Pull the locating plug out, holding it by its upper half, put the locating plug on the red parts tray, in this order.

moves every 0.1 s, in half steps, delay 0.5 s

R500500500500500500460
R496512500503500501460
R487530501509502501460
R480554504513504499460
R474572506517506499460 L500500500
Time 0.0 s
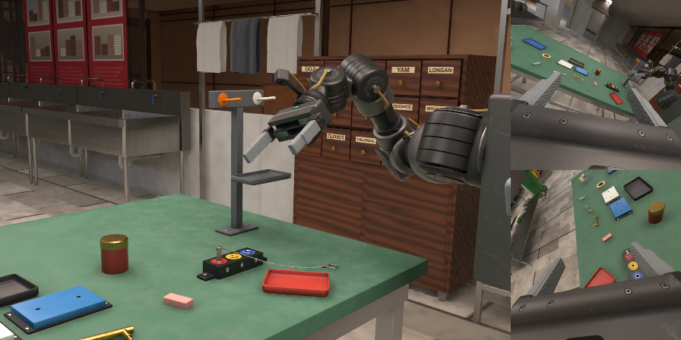C510 R504539489445550433435525572110e582547558 L542515334429507570567476571110e628560276

R472584510522506500471
R472590512524506501500e496500500
R477588512524506501500e503496501
R479582511522506500500
R479568507518506501500
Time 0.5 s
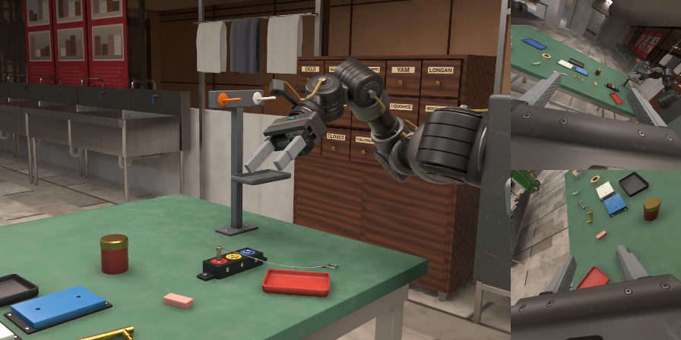C510 R500549489443555439437519575054e581549558 L542515334429507570567476571110e628560276

R479552502515506500500
R487532499
R495512498
hold
hold
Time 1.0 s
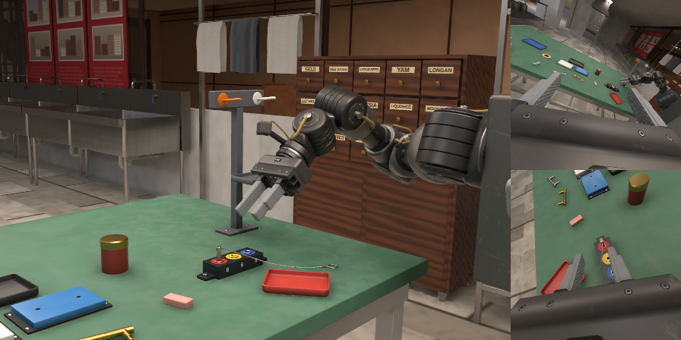C510 R493572492440565454441502581040e579550558 L542515334429507570567476571110e628560276

R497502499502500499490
R483512490
R467524479
R461530475
R464532476501500502500e458518492
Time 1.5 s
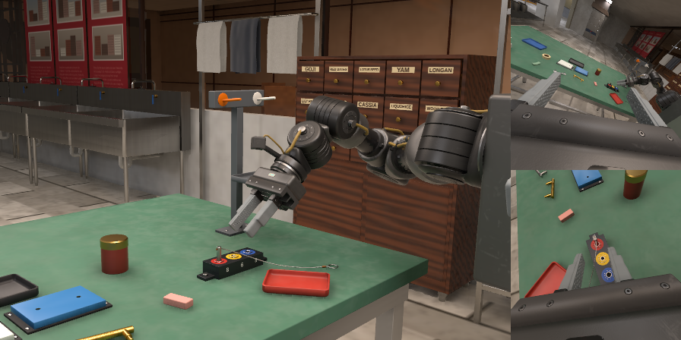C510 R491575491440567456442500581040e576551558 L542515334429507570567476571110e628560276

R473526481e466518492
R481518486
hold
R497502499
hold
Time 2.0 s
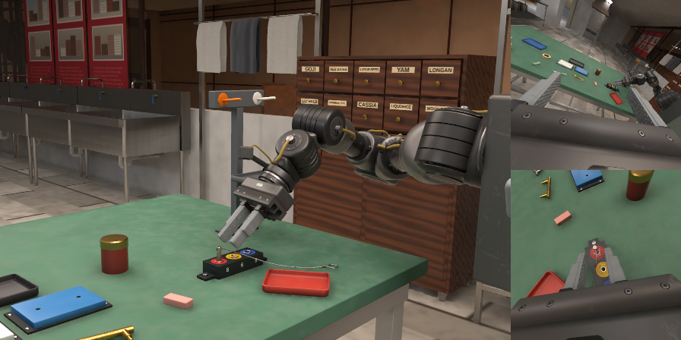C510 R484581487440567457442500581030e567552557 L542515333429507570567476571110e628560276

R500500500500500500470
hold
hold
hold
hold
hold
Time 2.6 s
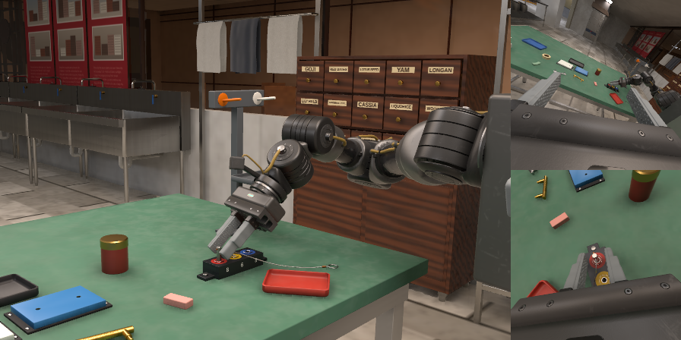C510 R481583485439567457442499581030e564554556 L542515334429507570567476571110e628560276

R500496500
R500490500
R500482500
R500476500
R500472500
R500470500
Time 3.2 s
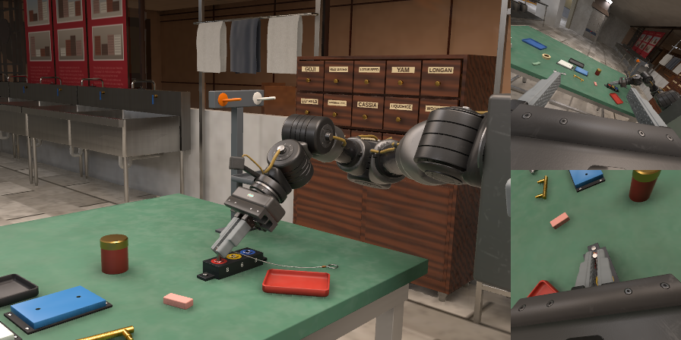C510 R482583485440567457441499581007e564554556 L542515333429507570567476571110e628560276

R500470500
R500472500
R500482500
R502492499
hold
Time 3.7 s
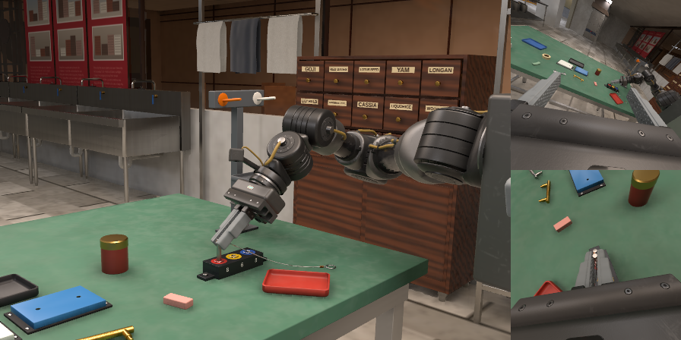C510 R481578485440567457442499581007e562550557 L542515334429507570567476571110e628560276

hold
hold
R511498495497500488500
R523496488493500479500e488454503
R534496482492500471500e490434506
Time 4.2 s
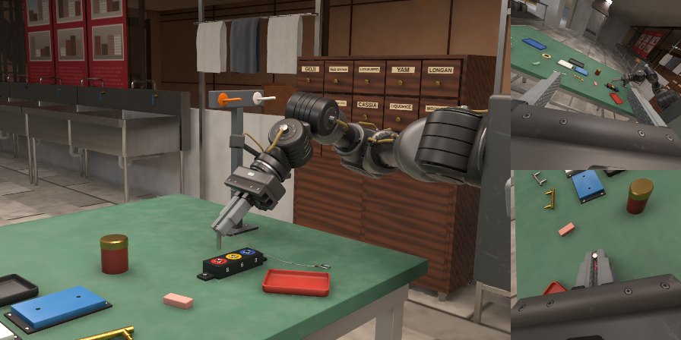C510 R482573485439567457442499581007e561547557 L542515334429507570567476571110e628560276

R541500479490500465500e484436504
R543502478490502465500e481458501
R541502479490502465500e482470499
R541504479491500463500e479468496
R541506479491500463500e483464501
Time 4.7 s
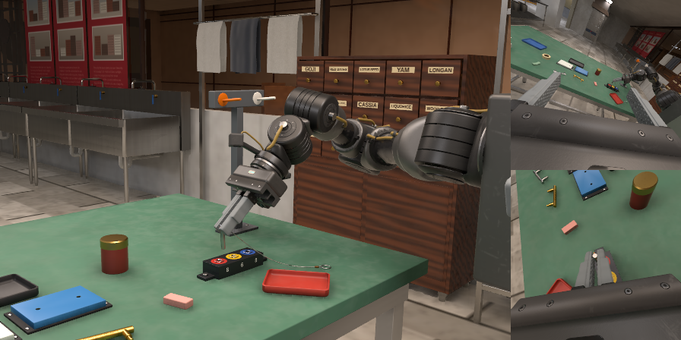C510 R485573483446572455442507581007e560539558 L542515334429507570567476571110e628560276

R543508478489500463500
R543510478490500465500
R540512481490500465500
R537516480490500465500
R537518480489500463500
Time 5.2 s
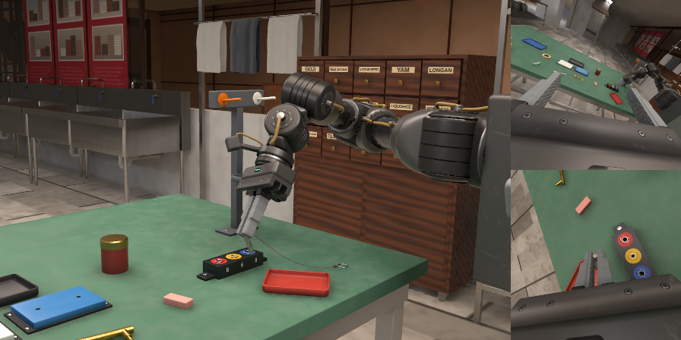C510 R496573478471581450449532580007e555529557 L542515334429507570567476571110e628560276

R536520483491500463500
R532524484492502464500
R525528487491502467500
R518528492492500471500
R511522495493500477500
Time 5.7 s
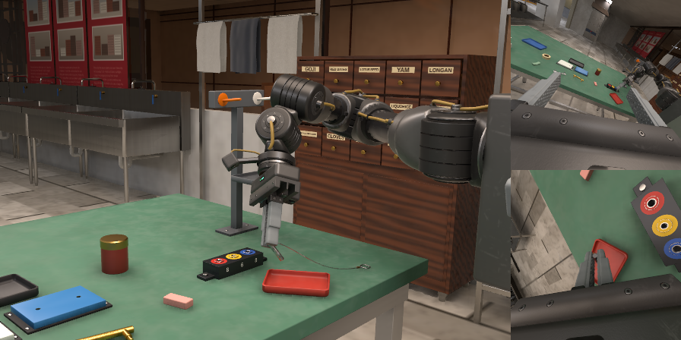C510 R506577472497582442464553577007e551527556 L542515334429507570567476571110e628560276

R506512498496500486500
hold
hold
hold
hold
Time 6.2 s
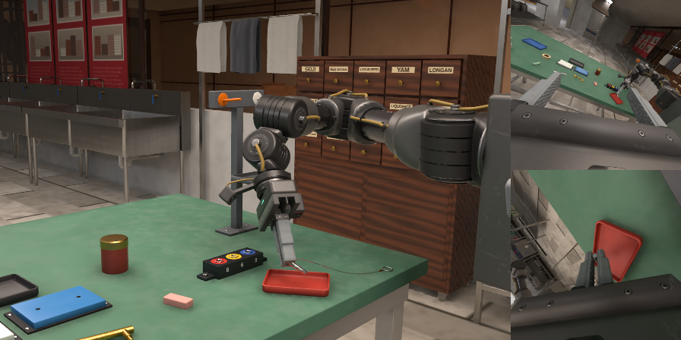C510 R513584469522574436483567572007e547527555 L542515334429507570567476571110e628560276

hold
R500508500
R500516500
R501518502
R501514502501500502510
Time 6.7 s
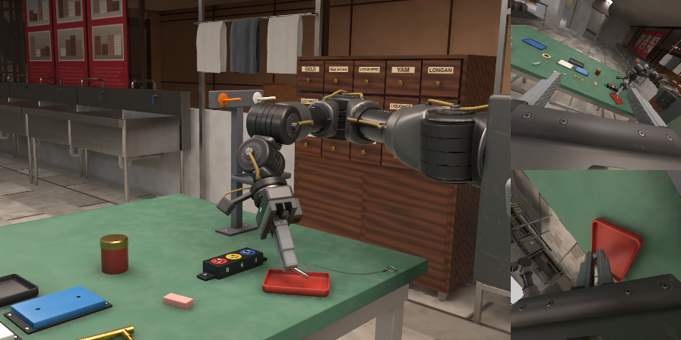C510 R514584469523573436485568572007e546527555 L542515334429507570567476571110e628560276

R500506500501502502509
hold
R502500499500500500500
R501498502
R499490507
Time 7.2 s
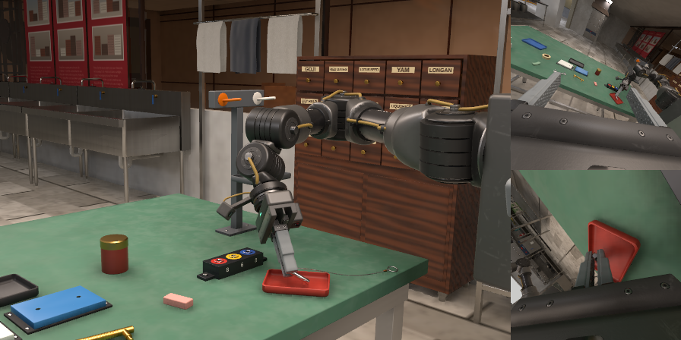C510 R513587469523573436485568572007e546527555 L542515334429507570567476571110e628560276

R495478515e508506503
R492460523e512498502
R490442528500500500540e512492502
R491430525500500500540e510482502
R493422520500500500540e509466501
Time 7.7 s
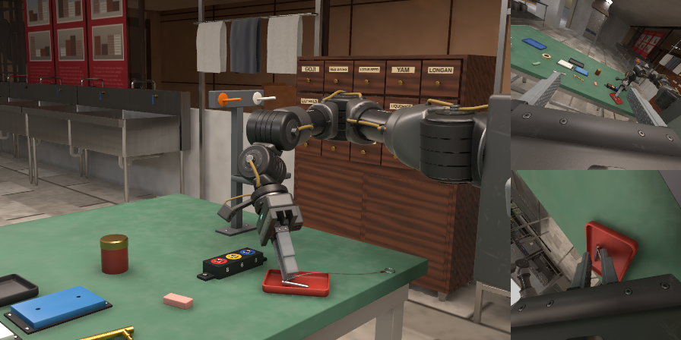C510 R513587470523573436485568572016e547527555 L542515334429507570567476571110e628560276

R495428515500500500540e507458497
R499444507499498498533e504462498
R499468503e501472497
Re499488498
R500498500500500500500
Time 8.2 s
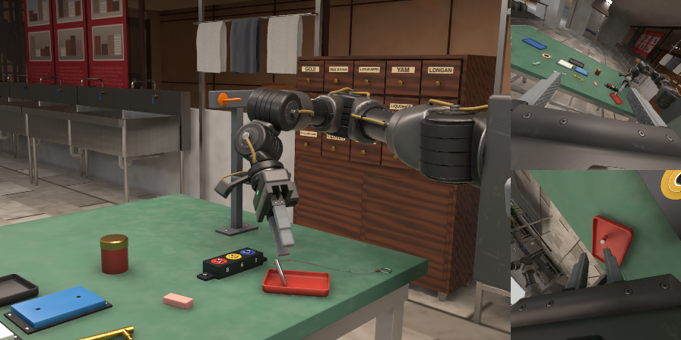C510 R511574475522573436485568572040e550524556 L542515334429507570567476571110e628560276

hold
hold
hold
hold
hold
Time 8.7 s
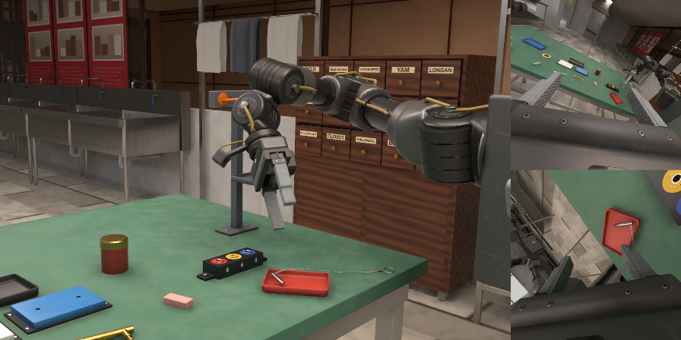C510 R511564477523573436485568572080e550518555 L542515334429507570567476571110e628560276

hold
hold
hold
hold
hold
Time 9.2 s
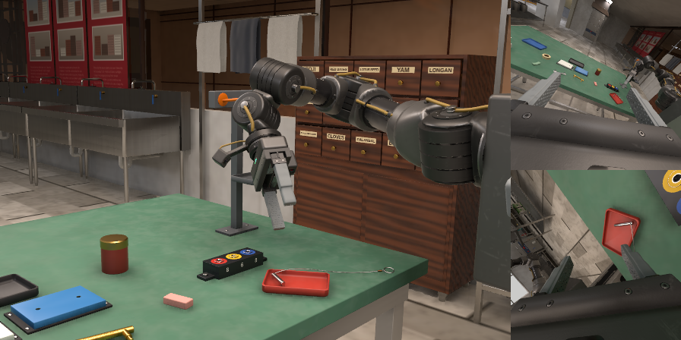C510 R511564477523573436485568572080e550518555 L542515334429507570567476571110e628560276

hold
hold
hold
hold
hold
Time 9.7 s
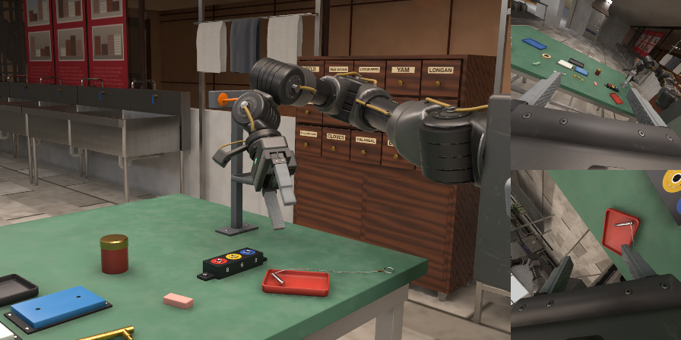C510 R511564477523573436485568572080e550518555 L542515334429507570567476571110e628560276

done
